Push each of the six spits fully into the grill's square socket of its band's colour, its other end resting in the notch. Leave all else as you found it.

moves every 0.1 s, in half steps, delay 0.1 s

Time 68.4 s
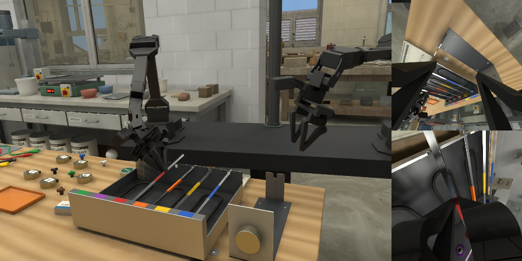C517 R473586446548569445565431469006 L555562422468595497494495400065

L500476492499496504500
hold
R494480486
R493478483
R492478479
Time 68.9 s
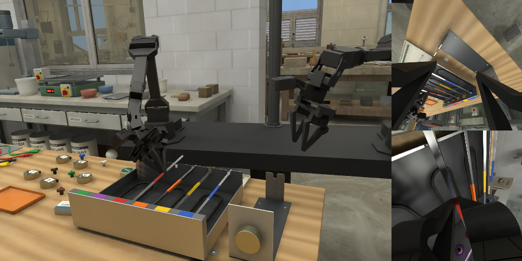C517 R472586445548569445565431469006 L555561422469595498495496400065

R491478474
R490478472
R490478472
R490478472
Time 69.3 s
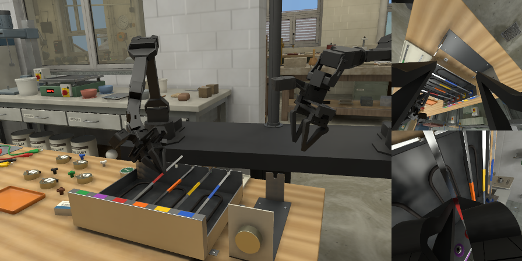C517 R472586444548569445565431469006 L555562422469595497495496400065

hold
R492478479
hold
hold
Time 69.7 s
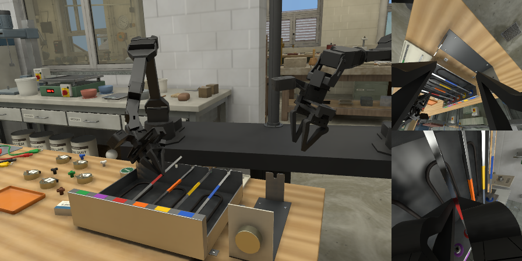C517 R471586442548569445565431469006 L555562422469595497495496400065

hold
R492490487491502501500
R489500488489502503500
R487502481484502503500
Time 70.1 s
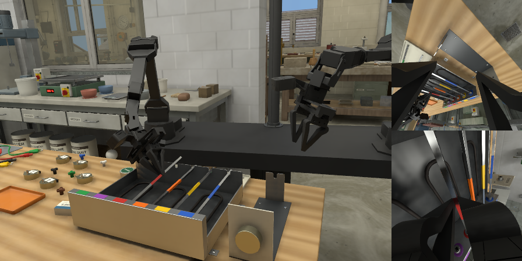C517 R471586442547569445566431470006 L555562422469595497495496400065

R485498474484502503500
R484494472487502502500
R483492474
R482486476
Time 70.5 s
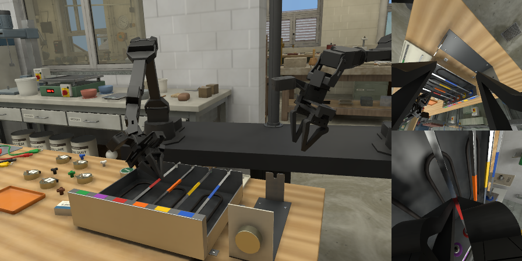C517 R470588440546566441567431475006 L555562422469595497495496400065

hold
hold
R482482478493504502512
hold
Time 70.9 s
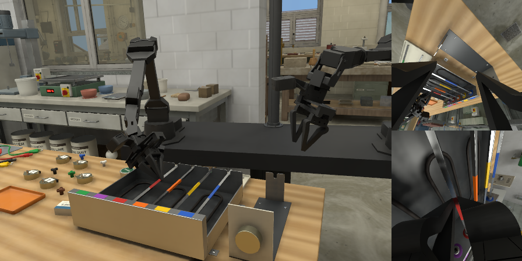C517 R470588440547566442567430475006 L555562422469595497495496400065

R485482481
hold
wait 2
R488466492
R482448498493500502503
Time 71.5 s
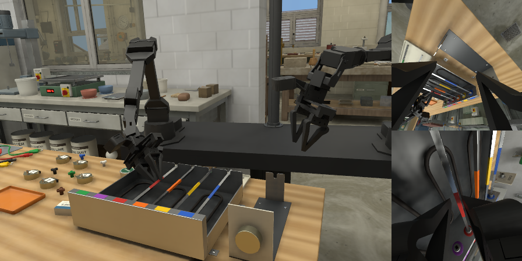C517 R469588439546566441567431474018 L555562422469595497496496400065

R480416502489492509500
R484390503485480516500
R504402514482468524500
R520426523482460526500
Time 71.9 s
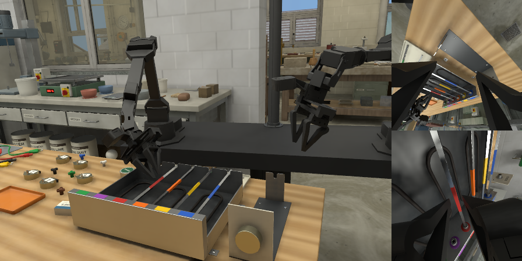C517 R467585440546567442569432476021 L555562422469595497496496400065

R530450532483456528500
R539460537483452528503
R541468542483452528500
R541472544483452528500
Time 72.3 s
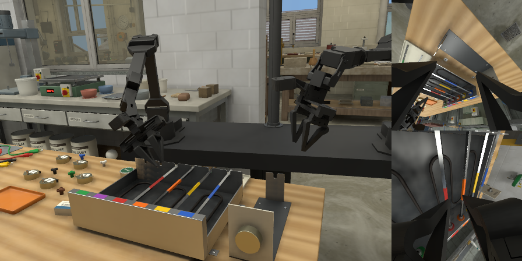C517 R470578445548571449582443498023 L555562422469595497496496400065

R539474544483454528500
R539474544483454528500
R539474544483454528500
R537476543483454528500
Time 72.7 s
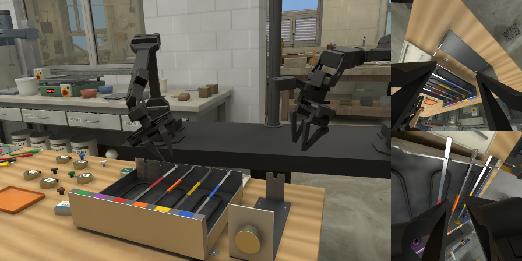C517 R476577452549576457587456523024 L555562422469595497496496400065

R535476542483456528500
R534476540483456526500
R535478542483456526500
R535478542483454526500
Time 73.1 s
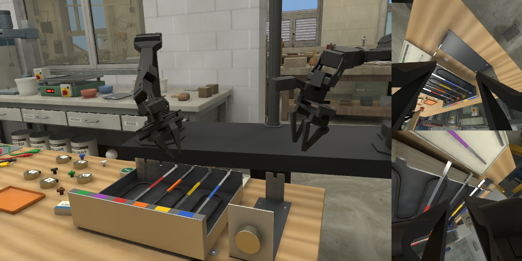C517 R481577459547581464584472546024 L555562422469595497496496400065

R534480544483454528500
R535480542483454528500
R531484541483456526500
R530488539483456526503
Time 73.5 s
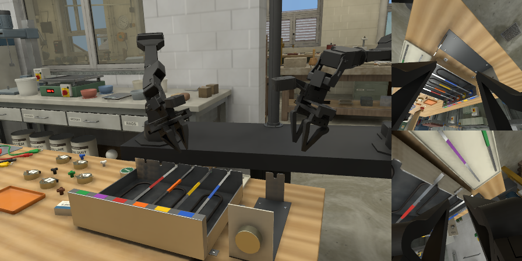C517 R486577466542586470574487566024 L555562422469595497496496400065

R529504536485456527500
R527524534485454527500 L498476493
R523554526486456525500
R517582518489458522500
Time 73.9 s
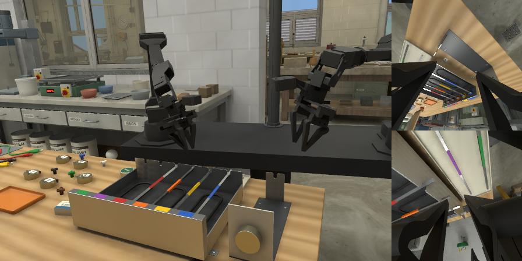C517 R490579472536590475556501583027 L555562422469595497496496400065

R519592506491468516500
R523580494493480510500
R528554486
R526530483
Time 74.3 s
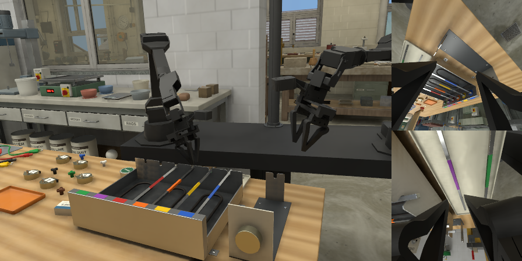C517 R492592474531592477539510592027 L555562422469595497496496400065

R521512486496500499500
R515496484
hold
hold
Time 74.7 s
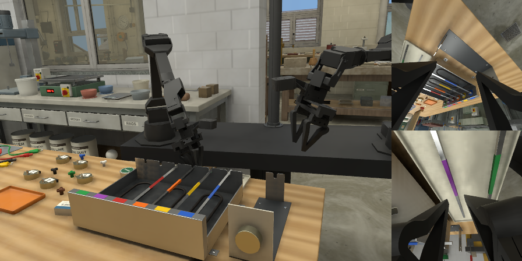C517 R495598473530593478537510592027 L555562422469595497496496400065

R514496481495500496488
R518508476
R523516474
R525516474
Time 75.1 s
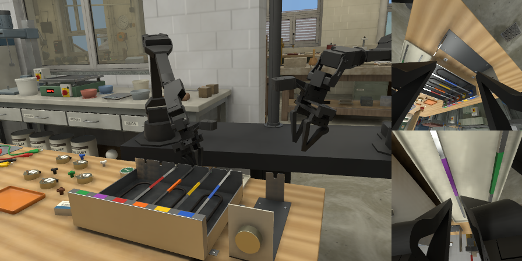C517 R495599473531593477538510592015 L555562422469595497496496400065

R526512477
R525508481
R522504482
R522500484
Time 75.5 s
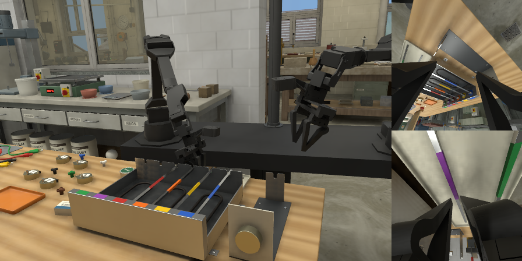C517 R497604471531592477538510592015 L555562422469595497496496400065

hold
hold
hold
hold
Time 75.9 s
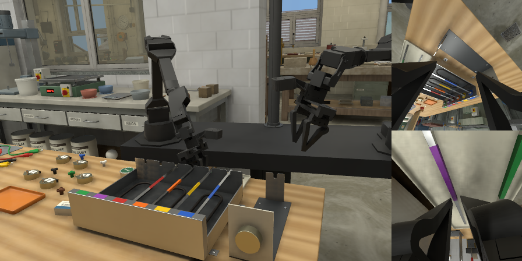C517 R499605470531592477538510592015 L555562422469595497496496400065

R512488487496500499486
hold
hold
hold
R508480488494498498500
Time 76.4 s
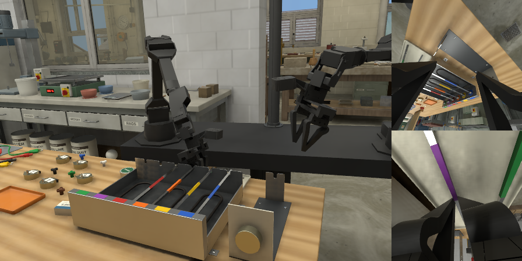C517 R499605470530592477538510592006 L555562422469595497496496400065

R503462482492500498500
R502432482
R500390481490502499500
R498352479
R498332480
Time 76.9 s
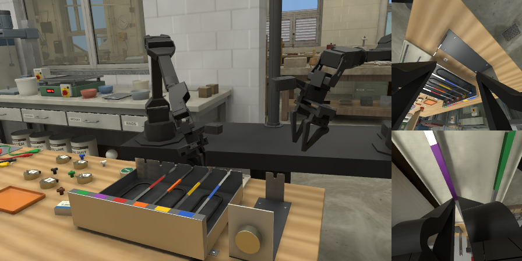C517 R499599470530593478539509592006 L555562422469595497496496400065

R497338484490502499500
R496362486
R496396486490502499500
hold
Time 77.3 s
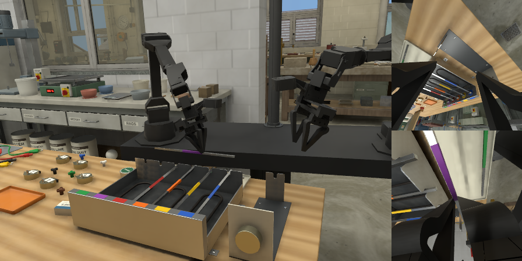C517 R498580470529593477539511591006 L555562422469595497496496400065

hold
R500460485
hold
R495464482493510496500
R482470478494524492500
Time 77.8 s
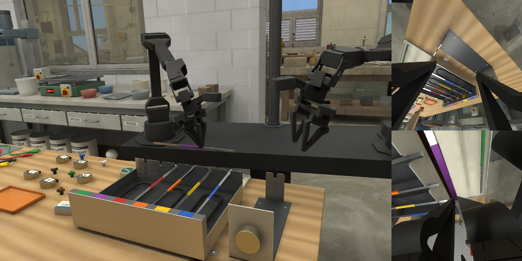C517 R498577470528593477539511592006 L555562422469595497496496400065

R467470471497536491500
R455470463495546488500
R450474459497550489500
R449478457498550487500
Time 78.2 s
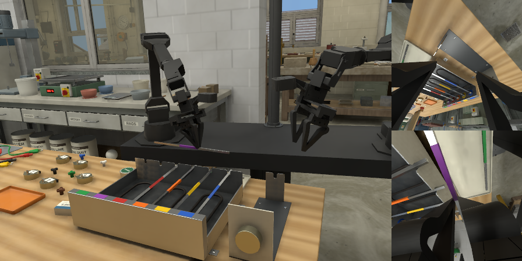C517 R494577468527593474553508585006 L555562422469595497496496400065

R449482457500550487500
R449482457500552487500
R449482457500552487500
R451480455499552489500
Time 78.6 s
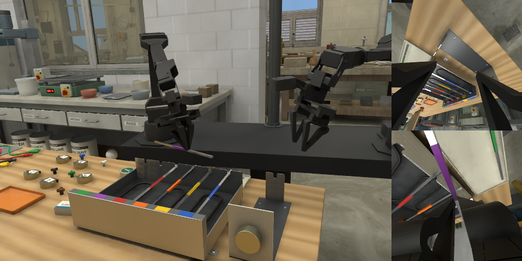C517 R487576464525592470572503569006 L555562422469595497496496400065

R449480455497550489500
R447480454497550489500
R447480456497550489500
R445480456499552489500
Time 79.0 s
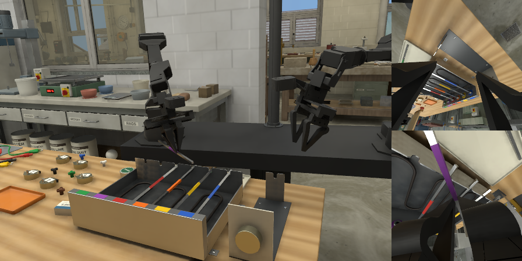C517 R479576459521592466590496543006 L555562422469595497496496400065

R444480457499552489500
R445482456499552489500
R444484457499550489500
R444486457499550489500
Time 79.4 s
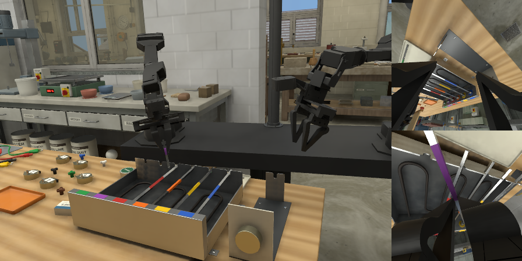C517 R471576454516592463598489515006 L555562422469595497496496400065

R445488460499550491500
R445492462500552492500
R445496462500550492500
R442500457499550489500
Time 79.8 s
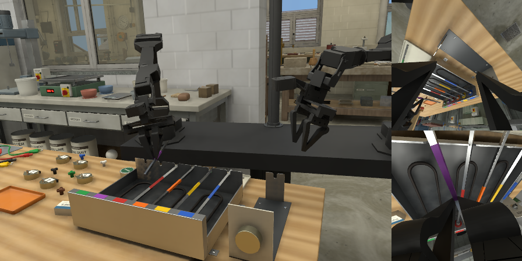C517 R462578450510592462598484487006 L555562422469595497496496400065

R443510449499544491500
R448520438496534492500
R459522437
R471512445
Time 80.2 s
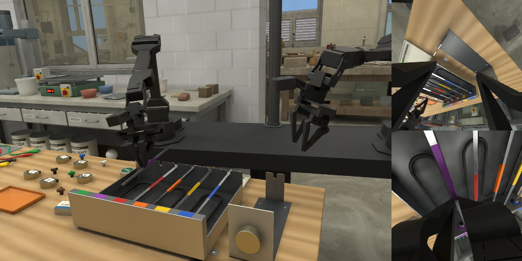C517 R455581446506593463591480465006 L555562422469595497496496400065

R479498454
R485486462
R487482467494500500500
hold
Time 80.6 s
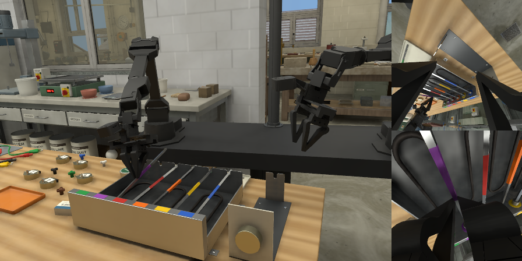C517 R451587439505593463589480460005 L555562422469595497496496400065

hold
hold
hold
R504470495482504505500
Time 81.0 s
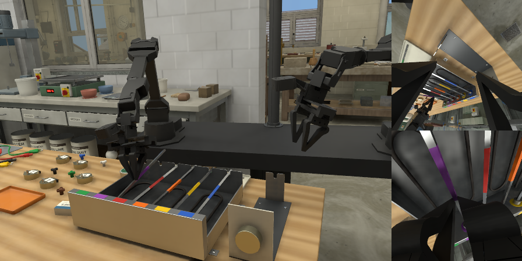C517 R450587438505593464589480460005 L555562422469595497496496400065

R510466501472504508500
R508468502474504509500
R506468494
R500472487
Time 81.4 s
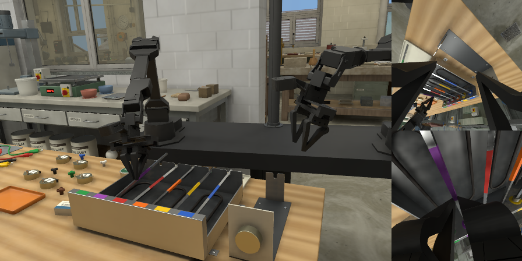C517 R451587439501590457589480459005 L555562422469595497496496400065

R493474483
R493474483
R493476481
hold
hold
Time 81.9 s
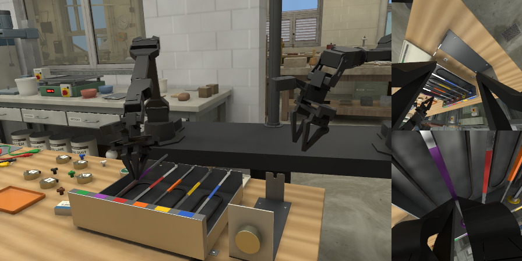C517 R451587439500590455589480460005 L555562422469595497496496400065

R495478484494502500500
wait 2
R489476480
R485476474
R482476469
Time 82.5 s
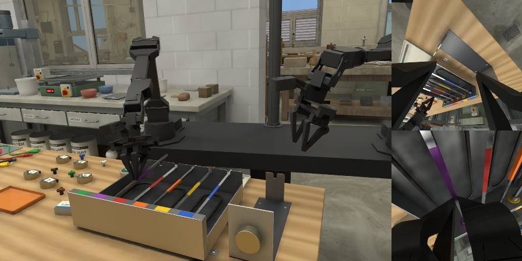C517 R451587438500589455589480460005 L555562422469595497496496400065

R484476472
R489476476
hold
hold
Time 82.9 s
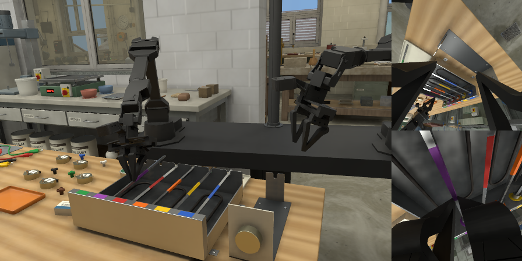C517 R449587436500590455589480460005 L555562422469595497496496400065

hold
R497486484491500503500
R501492484487500507500
R495490475485502508500
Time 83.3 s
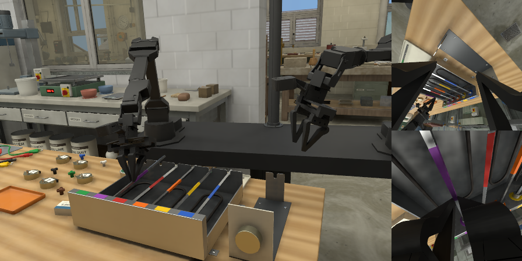C517 R449587435499589455589480460005 L555562422469595497496496400065

R488486471486502506500
R486484471488500505500
R485482474
hold
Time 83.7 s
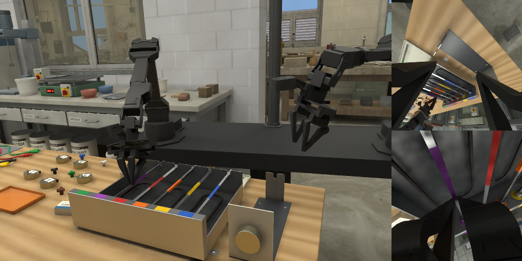C517 R448588434497588452590481460005 L555562422469595497496496400065

hold
R486476477491502501512
hold
hold
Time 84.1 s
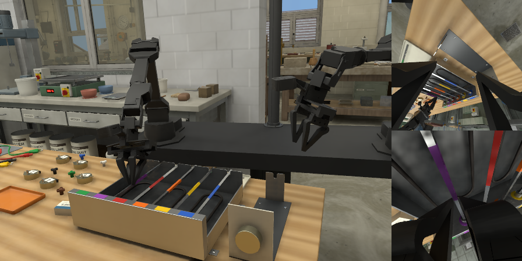C517 R448588433496587452590482460017 L555562422469595497496496400065

hold
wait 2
R492452485490502499500
R492426487489498501504
R497396495487488502500
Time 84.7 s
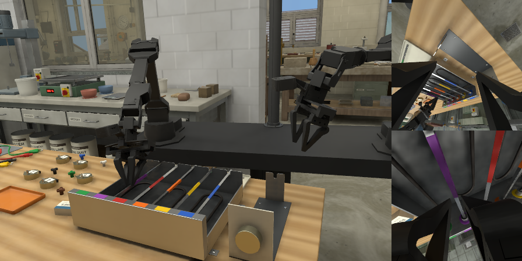C517 R447588433496587451590482460017 L555562422469595497496496400065

R508370502486474504500
R531386520486462504500
R553420539488454505503
R570450557490452505500
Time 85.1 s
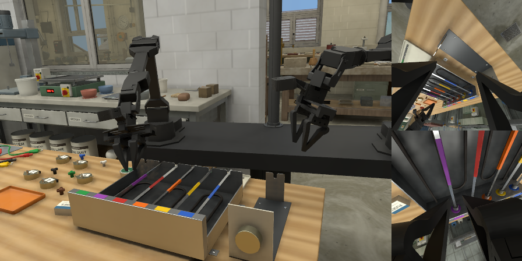C517 R449578434500587450595484472021 L555562422469595497496496400065

R581470569494450505500
R584474572492448504500
R582474574492448504503
R577476574492448504500
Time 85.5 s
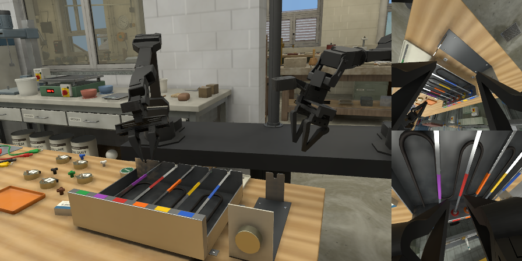C517 R459576445511587451599487500024 L555562422469595497496496400065

R577478574492450504500
R577478576494450505500
R577480576494450505503
R577480576494448505500
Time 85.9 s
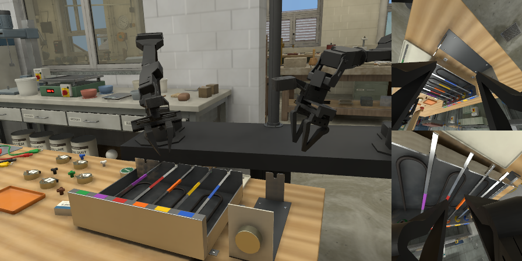C517 R472576458523587456595491531030 L555562422469595497496496400065

R577482576494448505500
R577484576492448504500
R577486576492448504500
R577486574494448505500
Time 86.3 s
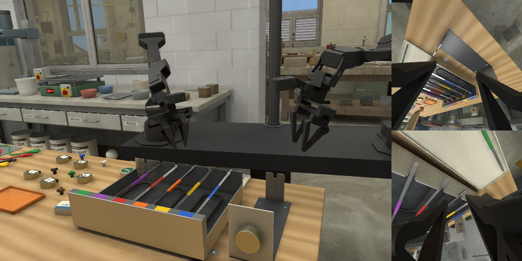C517 R484576470532587464582494557030 L555562422469595497496496400065

R578490572495450503503
R575504569497448503500
R568526563497448503503
R553560550499450504500
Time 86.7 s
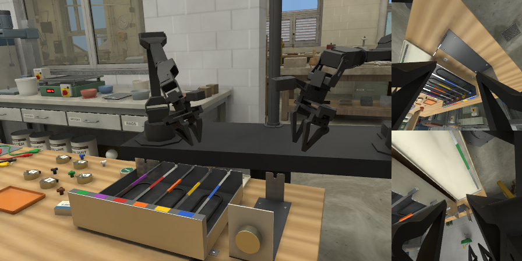C517 R495578481538588473562497578034 L555562422469595497496496400065

R541592536499456502500
R533598515498466499500
R531584495496478499500
R529558486
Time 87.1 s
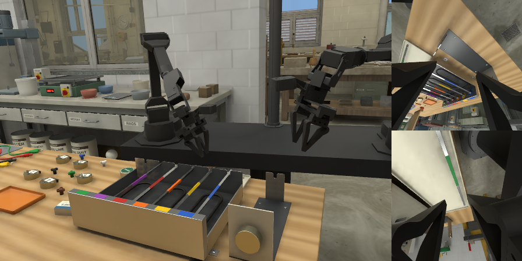C517 R502591487542589483541499591034 L555562422469595497496496400065

R527538487
R523516488
hold
hold
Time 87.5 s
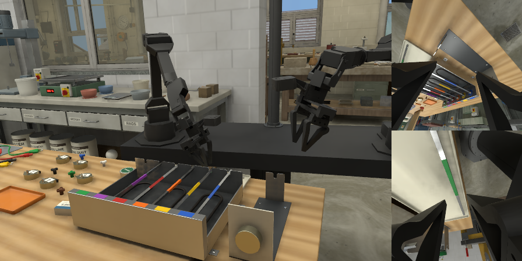C517 R504599486542589484538498592034 L555562422469595497496496400065

hold
R515494486495498496481
R517500484
R524508484
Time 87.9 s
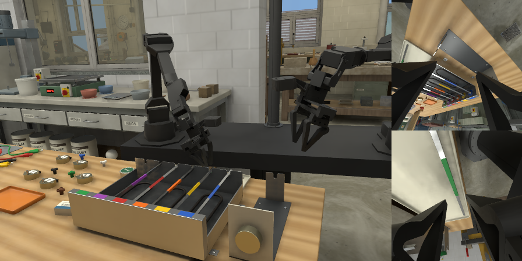C517 R505599486543589484538498592018 L555562422469595497496496400065

R526512483
R526510483
R524508482
R522504482
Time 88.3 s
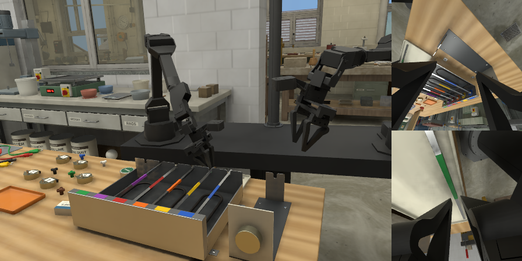C517 R507603485543589484538498593015 L555562422469595497496496400065

R522500484
hold
R514492488
hold
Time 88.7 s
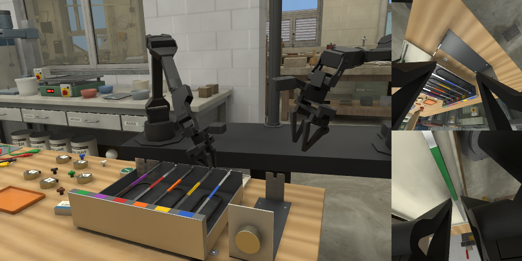C517 R508604484543589484538498592015 L555562422469595497496496400065

hold
R511490491496498499485
hold
hold
hold
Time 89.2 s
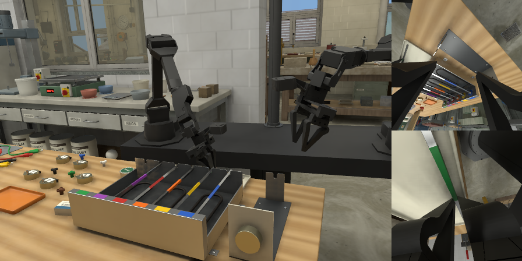C517 R509605484543589484538498592006 L555562422469595497496496400065

R510486488
R509472486495502496500
R505450483493502496500
R500414481
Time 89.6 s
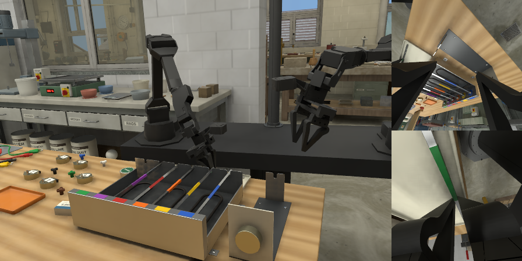C517 R509605484543589485538498592006 L555562422469595497496496400065

R496374480490502497500
R494346479490502499500
R493338481489502501500
R497356484
